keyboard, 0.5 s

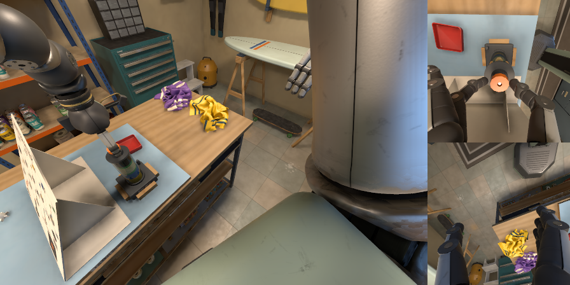R 288 217 425, 0 100 0, -87 0 -50, 126, tips 0 -75 145, 23 74 147, 0 74 147, -23 74 147. L -297 347 291, 0 100 -1, 71 0 -70, 38, tips 0 29 145, 23 -101 131, 0 -27 147, -23 -100 131. Base. Camera 579, 0 75 66, 100 0 0

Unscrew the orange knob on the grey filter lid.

L> r1 w1 q11 x12 thumb 0 -5 0 middle 0 5 0 ring 0 0 1
